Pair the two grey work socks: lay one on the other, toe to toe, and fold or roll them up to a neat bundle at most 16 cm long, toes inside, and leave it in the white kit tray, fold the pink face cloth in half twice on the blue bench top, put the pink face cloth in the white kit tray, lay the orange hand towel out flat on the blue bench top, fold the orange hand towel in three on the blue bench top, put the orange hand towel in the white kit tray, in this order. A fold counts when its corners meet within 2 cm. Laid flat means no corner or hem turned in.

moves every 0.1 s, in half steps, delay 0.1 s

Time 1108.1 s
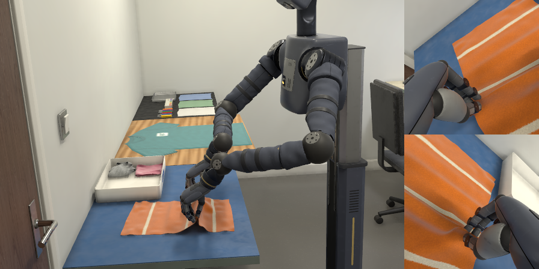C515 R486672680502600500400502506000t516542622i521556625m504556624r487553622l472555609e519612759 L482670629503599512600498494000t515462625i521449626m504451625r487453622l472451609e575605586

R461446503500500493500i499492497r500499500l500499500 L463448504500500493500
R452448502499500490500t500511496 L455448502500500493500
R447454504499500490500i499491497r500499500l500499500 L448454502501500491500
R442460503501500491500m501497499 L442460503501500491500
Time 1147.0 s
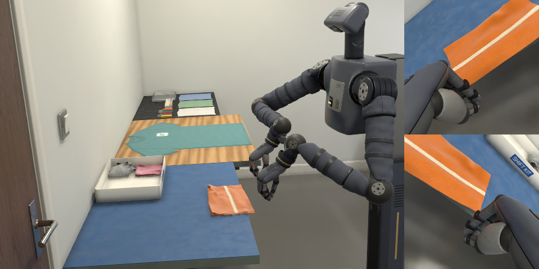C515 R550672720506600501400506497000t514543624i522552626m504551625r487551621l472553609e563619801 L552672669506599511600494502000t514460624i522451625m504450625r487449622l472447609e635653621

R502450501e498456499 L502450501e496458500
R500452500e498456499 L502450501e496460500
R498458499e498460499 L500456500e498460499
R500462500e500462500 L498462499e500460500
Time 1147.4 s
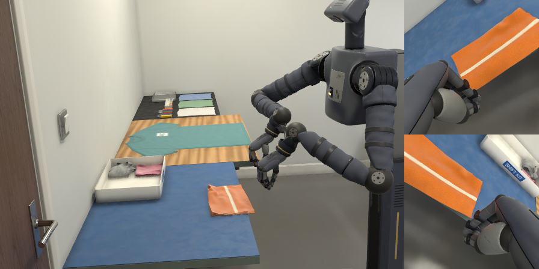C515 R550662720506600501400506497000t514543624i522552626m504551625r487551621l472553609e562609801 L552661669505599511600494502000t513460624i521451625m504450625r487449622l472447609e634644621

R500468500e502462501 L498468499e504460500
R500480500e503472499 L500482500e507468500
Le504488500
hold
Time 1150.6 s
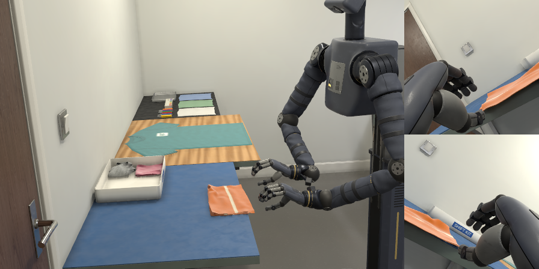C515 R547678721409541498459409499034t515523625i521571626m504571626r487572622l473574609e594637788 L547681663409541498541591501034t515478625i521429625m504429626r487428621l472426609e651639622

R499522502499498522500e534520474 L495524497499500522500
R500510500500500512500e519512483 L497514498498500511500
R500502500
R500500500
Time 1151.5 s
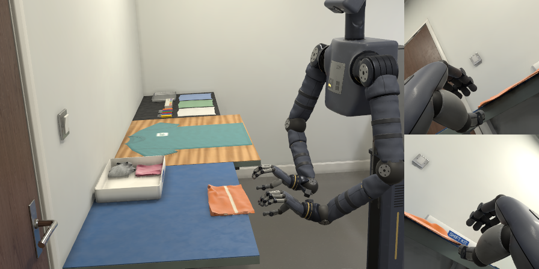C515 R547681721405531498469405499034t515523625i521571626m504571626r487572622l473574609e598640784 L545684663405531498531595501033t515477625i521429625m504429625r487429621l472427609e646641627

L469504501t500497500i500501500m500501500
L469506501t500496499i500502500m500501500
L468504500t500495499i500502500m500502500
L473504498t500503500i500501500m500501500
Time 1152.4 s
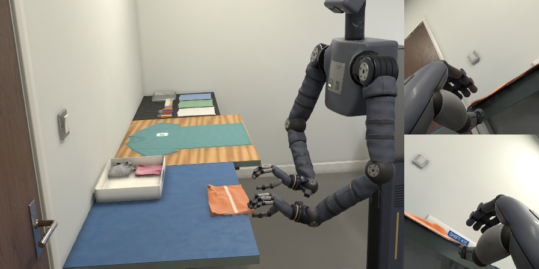C515 R547681721405531498469405499034t515523625i521571626m504571626r487572622l473574609e598640784 L536685663405531498531595501030t515476624i521431625m504431625r487430621l472428609e638642630

L498500499
Lt500496500i500504500m500504500r500505500l500505500
hold
Lm500504500r500505500l500505500
Lt500497500i500504500m500504500r500505500l500506500
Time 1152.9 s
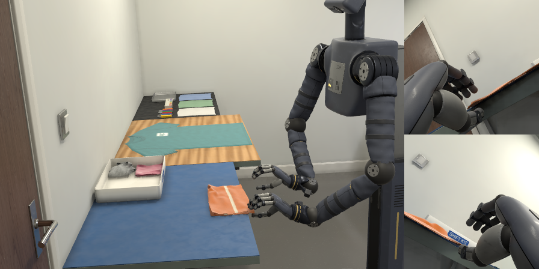C515 R547681721405531498469405499034t515523625i521571626m504571626r487572622l473574609e598640784 L536685663405531498531595501023t515472624i521434625m504434625r487434621l472433609e638642630

Li500504500m500504500r500505500l500506500
Lt500497500m500504500r500505500l500506500
Lt500497500i500504500m500504500r500505500l500506500
Lt500497500i500504500m500504500r500505500l500506500
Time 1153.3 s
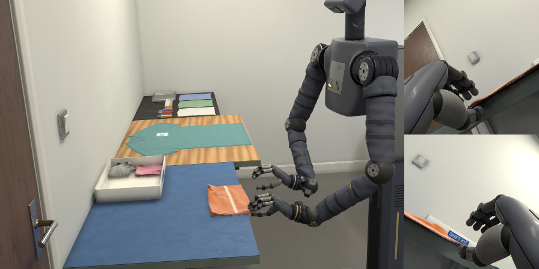C515 R547681721405531498469405499034t515523625i521571626m504571626r487572622l473574609e598640784 L536685663405531498531595501017t515470624i521438625m504438625r487440622l472439609e638642630

Lt500497500i500504500m500504500r500505500l500506500
Lt500497500i500504500m500504500r500505500l501505500
Lt499497500i500504500m500504500r500505500
Lt499496500i500504500m500504500
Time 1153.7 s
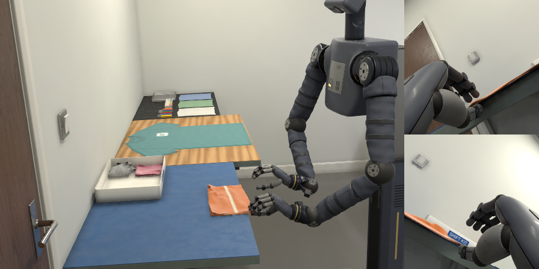C515 R547681721405531498469405499034t515523625i521571626m504571626r487572622l473574609e598640784 L536685663405531498531595501008t516466624i521443625m504443625r487446622l472446610e638642630

Lt500496500i500505500m500505500
Lt500496500i500505500m500504500
Lt500496500i500505500m500505500r500504500l500504500
Lt500496500i500505499m500505500
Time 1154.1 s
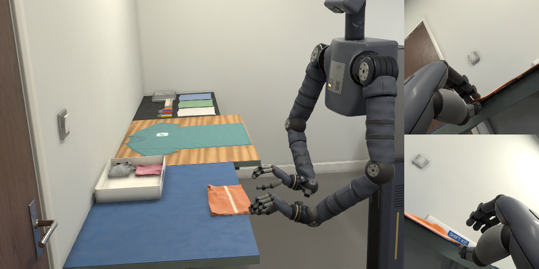C515 R547681721405531498469405499034t515523625i521571626m504571626r487572622l473574609e598640784 L536685663405531498531595501000t515463624i521448626m504449625r487449622l473447610e638642630

Lt500495500i500506498
Lt500494500
Lt500494499i500504499
Lt501488496i499507498m500505498
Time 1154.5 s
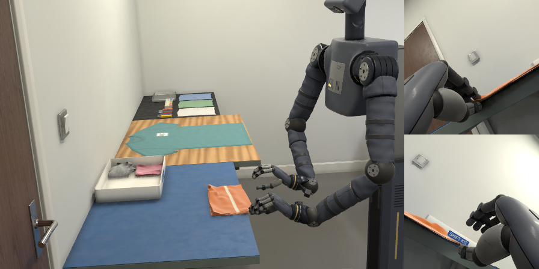C515 R547681721405531498469405499034t515523625i521571626m504571626r487572622l473574609e598640784 L536685663405531498531595501000t515462626i521449626m504451626r487453622l473451610e638642630

Lt502483493i499511496m501507497
Lt502482493
Li499511496
hold
hold
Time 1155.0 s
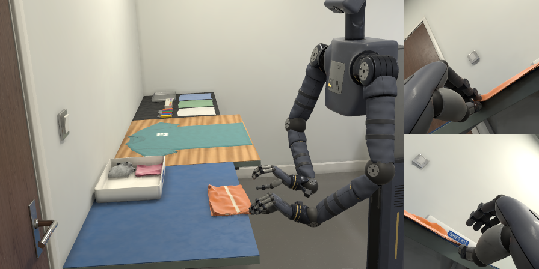C515 R547681721405531498469405499034t515523625i521571626m504571626r487572622l473574609e598640784 L536685663405531498531595501000t515462625i522451625m504451626r487453622l473451610e638642630

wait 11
L500488500
L500478500
L498476499
L495474497501500498500
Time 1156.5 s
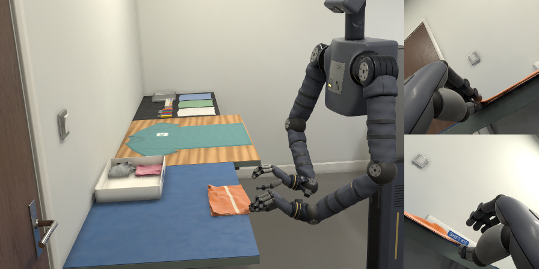C515 R547681721405531498469405499034t515523625i521571626m504571626r487572622l473574609e598640784 L536682663405531498531595501000t515462625i522451625m504452626r487453622l473451610e639641628

L489472498502500497500
L487472499501500494500
L484472500501500491500
L479472500501502491500
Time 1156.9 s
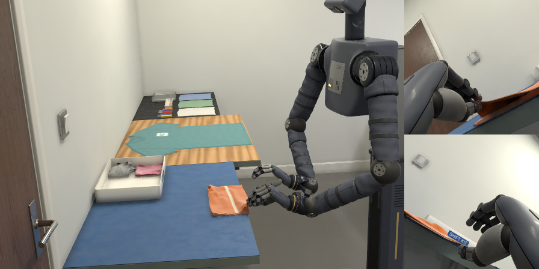C515 R547681721405531498469405499034t515523625i521571626m504571626r487572622l473574609e598640784 L533676662407536498536593502000t515462625i522451625m504452626r487453622l473451610e642640624

L478476499500500493500
L475482499500500493500
L472486500501500491500
L475488499501500491500
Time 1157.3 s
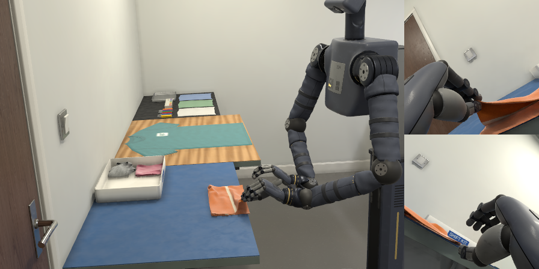C515 R547681721405531498469405499034t515523625i521571626m504571626r487572622l473574609e598640784 L528672662409542498542591502000t515462625i522451625m504452626r487453622l473451610e641639622

L486494501
L496496500
hold
hold
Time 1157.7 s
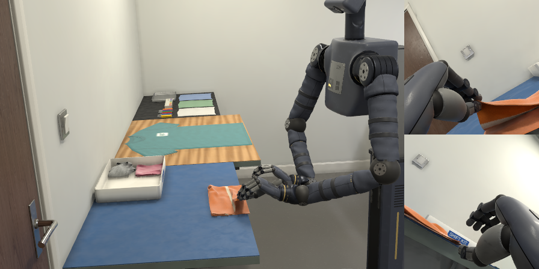C515 R547681721405531498469405499034t515523625i521571626m504571626r487572622l473574609e598640784 L526671662410544498544590502000t515462625i522451625m504452627r487453622l473451610e640639622

hold
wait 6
R485502498e505502499
R471504497e507504495
R467506497e501502491
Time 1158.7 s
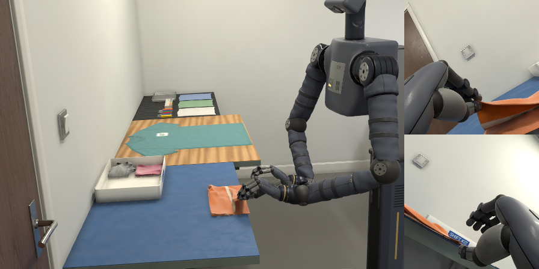C515 R544681720405531498469405499034t515523625i521571626m504571626r487572622l473574609e599640784 L526671662410544498544590502000t515462625i522451625m504452626r487453622l473451610e640639622

R468506495
R468504495
R468504495
R473502498
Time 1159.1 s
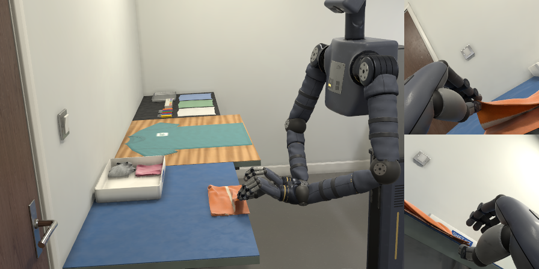C515 R537683719405531498469405499034t515523625i521571626m504571626r487572622l473574609e597640781 L526671662410544498544590502000t515462625i522451625m504452626r487453622l473451610e640639622

R478498499
R481496501
R484496500
hold
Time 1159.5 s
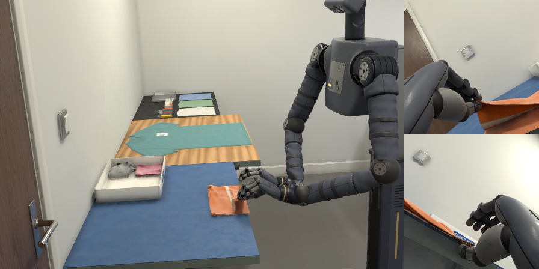C515 R532682719405531498469405499034t515523625i521571626m504571626r487572622l473574609e595639781 L526671662410544498544590502000t515462625i522451625m504452626r487453622l473451610e640639622

R497498501
hold
hold
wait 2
R501494498
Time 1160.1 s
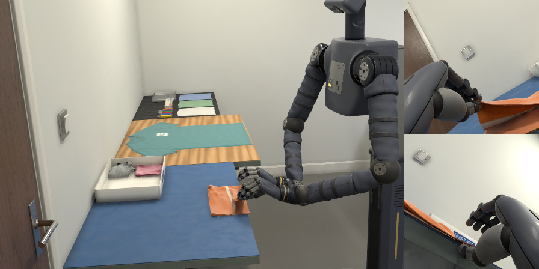C515 R532682719405531498469405499034t515523625i521571626m504571626r487572622l473574609e595639781 L526671662410544498544590502000t515462625i522451625m504452626r487453622l473451610e640639622

R501490498499502502500
R501488498
R501488498500500500500
R498486499
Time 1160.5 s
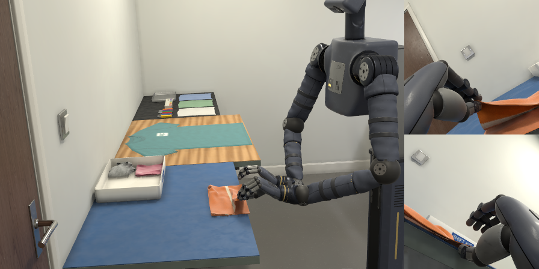C515 R532679719405531498469405500034t515523625i521571626m504571626r487572622l473574609e595639782 L526671662410544498544590502000t515462625i522451625m504452626r487453622l473451610e640639622

R497488498
R496490500
R493490500
R490492501
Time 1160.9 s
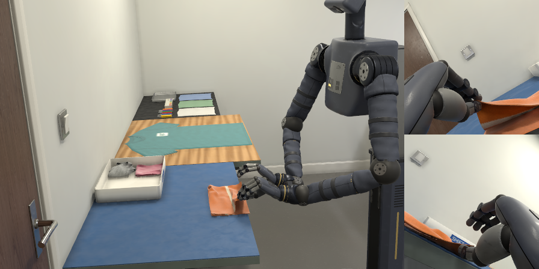C515 R531677719405531498469405500034t515523625i521571626m504571626r487572622l473574609e594638783 L526671662410544498544590502000t515462625i522451625m504452626r487453622l473451610e640639622

R488496500
hold
R498498499
hold
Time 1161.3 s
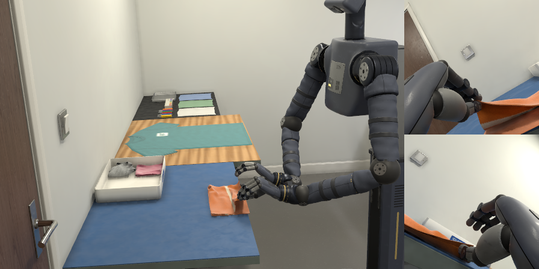C515 R530676719405531498469405499034t515523625i521571626m504571626r487572622l473574609e593638783 L526671662410544498544590502000t515462625i522451625m504452626r487453622l473451610e640639622

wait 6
R500498500
R502494501
R502492501
R500494500
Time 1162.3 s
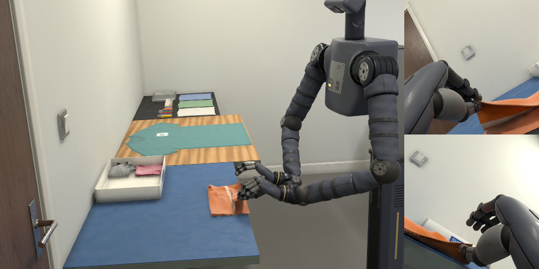C515 R530675719405531498469405499034t515523625i521571626m504571626r487572622l473574609e593638784 L526671662410544498544590502000t515462625i522451625m504452626r487453622l473451610e640639622

R501496498
hold
hold
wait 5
R497500501500500493500
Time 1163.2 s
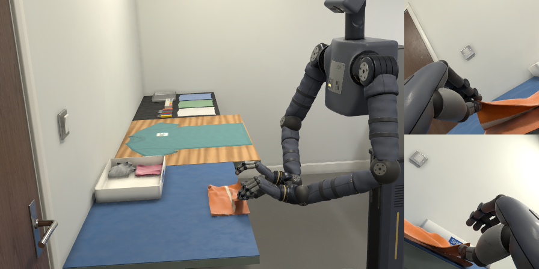C515 R530675719405531498469405499034t515523625i521571626m504571626r487572622l473574609e593638784 L526671662410544498544590502000t515462625i522451625m504452626r487453622l473451610e640639622

R494500503500500484500
R491502504501500475500
R489502503501500470500
R487502502500500468500e486486529
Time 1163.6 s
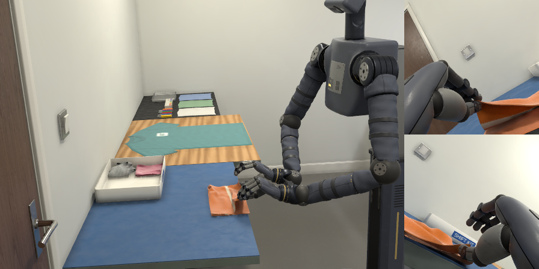C515 R529676719410544498456410499034t515523625i521571626m504571626r487572622l473574609e592636790 L526671662410544498544590502000t515462625i522451625m504452626r487453622l473451610e640639622

R488500500500500468500
R490500501502498473500
R493500500499498481500
R497500501499500490500
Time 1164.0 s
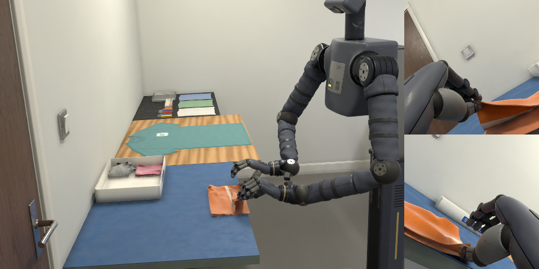C515 R527677719422562498438422498034t515523625i521571626m504571626r487572622l473574609e590633794 L526671662410544498544590502000t515462625i522451625m504452626r487453622l473451610e640639622

hold
hold
hold
hold
R497502501500500493500
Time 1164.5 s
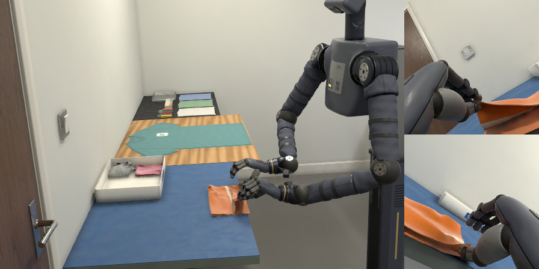C515 R526677719424564498436424499034t515523625i521571626m504571626r487572622l473574609e590633794 L526671662410544498544590502000t515462625i522451625m504452626r487453622l473451610e640639622

R494502499500500484500
R491500499501500478500
R488502500501500470500
R488502500500500468500
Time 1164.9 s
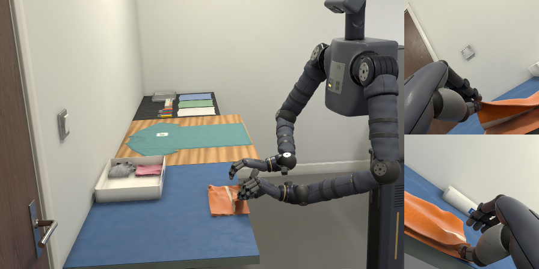C515 R525678719433574499426433498034t515523625i521571626m504571626r487572622l473574609e588632796 L526671662410544498544590502000t515462625i522451625m504452626r487453622l473451610e640639622

R489502498502500469500e480484507
R491502499502500473500
R494500499499500481500
R498500499499500490500
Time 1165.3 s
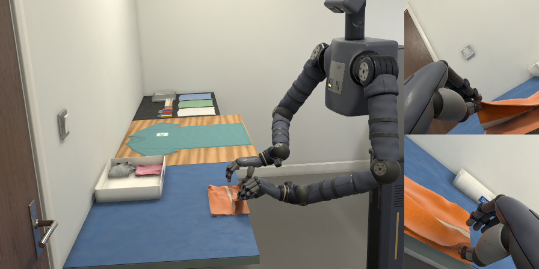C515 R524679719450587499413450498034t515523625i521571626m504571626r487572622l473574609e585629797 L526671662410544498544590502000t515462625i522451625m504452626r487453622l473451610e640639622

R500500500
hold
hold
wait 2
R502500501t500507500i500494500m500494500r500494500l500494500
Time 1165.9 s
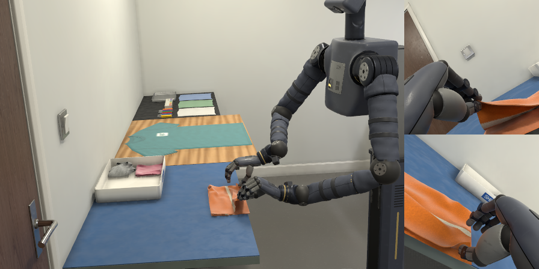C515 R524679719453588499412453498034t515523625i521571626m504571626r487572622l473574609e585629797 L526671662410544498544590502000t515462625i522451625m504452626r487453622l473451610e640639622

R504502500
R504504500t500507500i500494500m500494500r500494500
R505502499t500506500i500494500m500494500r500494500l500495500
R505502499t500506500i500494500m500494500r500494500
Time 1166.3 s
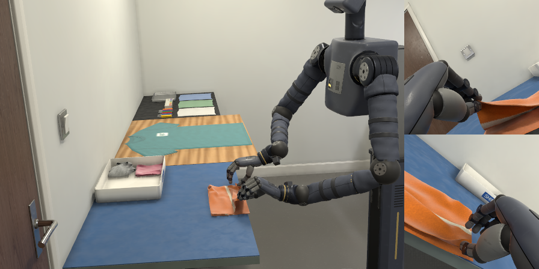C515 R525680719453588499412453498019t515530625i521564626m504564626r487565622l473567609e586629797 L526671662410544498544590502000t515462625i522451625m504452626r487453622l473451610e640639622

R507502500t500506500i500494500m500494500r500494500l500496500
R506502501t500506500i500493500m500494500r500494500l500496500
R504502500t500506500i500494500m500494500r500494500l500496500
R504504500t500506499i500493499m500494499r500494500l500496500
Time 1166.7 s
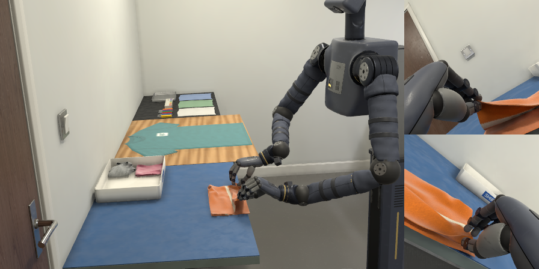C515 R526680719453588499412453498004t515537625i521556626m504557626r487557622l472562609e586630798 L526671662410544498544590502000t515462625i522451625m504452626r487453622l473451610e640639622

R504504500t500507499i500493499m500494499r500494500l500496500
R504502500t500507499i500494499m500494499r500494500l500496500
R504502500i500495499m500495500r500494499l500496500
Ri500494498m500495500r500495499l500496500
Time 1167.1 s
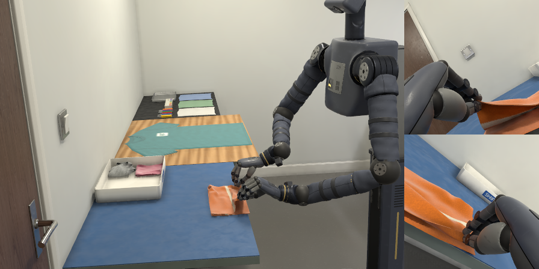C515 R527681719453588499412453498000t515542625i521552626m504550625r487550622l472557609e587630798 L526671662410544498544590502000t515462625i522451625m504452626r487453622l473451610e640639622

Ri500497499m501500500l500493500
Rt501509497i499494498m500499499l500493500
Rt501515494i499491497m500498498
Rt501516494i499490496m500496498
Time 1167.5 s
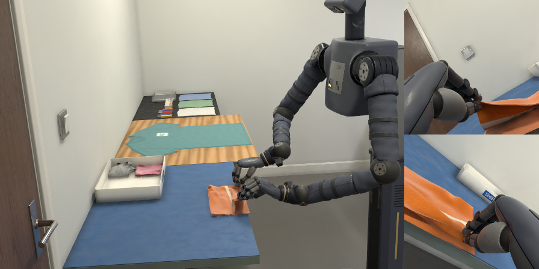C515 R527681719453588499412453498000t515543625i521552626m504549625r487547621l472550609e587630798 L526671662410544498544590502000t515462625i522451625m504452626r487453622l473451610e640639622

Ri499489496
hold
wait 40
R509496501
R516492500t502509496i499493497m500500499r500502501l500502501
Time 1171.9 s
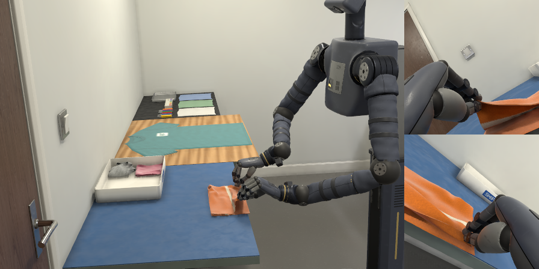C515 R527681719453588499412453498000t514544624i521552626m504548625r487547621l472549609e587630798 L526671662410544498544590502000t515462625i522451625m504452626r487453622l473451610e640639622

R519490499501500498500t501500499i500500499m500505500r500507501l500506501
R519488499t500492500i500506500m500508501r500511501l500509500
R512486500500500496500t500492501i500509501m500508501r500510500l500509500
R506482501501500494500i500505500m500506501l500507500
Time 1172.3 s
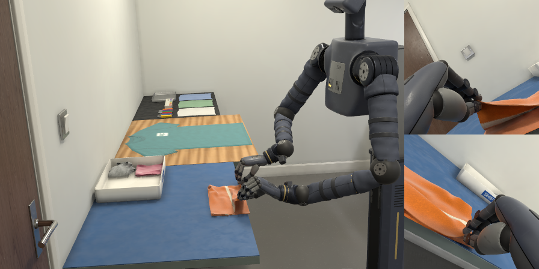C515 R531678719454589499411454498000t515541624i521555626m504554625r487555622l472556609e588630799 L526671662410544498544590502000t515462625i522451625m504452626r487453622l473451610e640639622

R502478501501500491500t500496500i500501499m500503500l500504500
R500480500501500491500e486490504
R500488500
hold
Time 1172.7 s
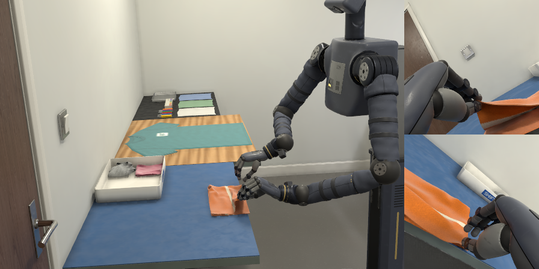C515 R532674719459591499409459498008t515535624i521558625m504558625r487559622l472561609e586629800 L526671662410544498544590502000t515462625i522451625m504452626r487453622l473451610e640639622

hold
Rt500498500i500502500m500502500r500502500l500502500
Rt500490500i500511500m500510500r500509500l500508500
Rt500489500i500512500m500511500l500509500
Rr500509500l500509500
